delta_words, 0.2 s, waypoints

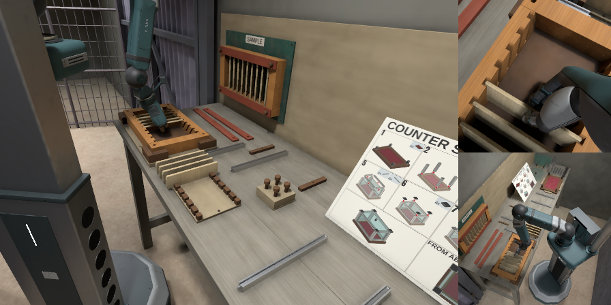R -259 444 1011, -5 69 73, 45 66 -60, 2, tips 16 38 124, 21 56 125, 4 55 126. Base. Camera 482, 2 49 87, 100 -3 0

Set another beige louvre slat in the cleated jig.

R down 1 away 1 tipaway 0 close 2t499511496i500494498m500495497 B500500501
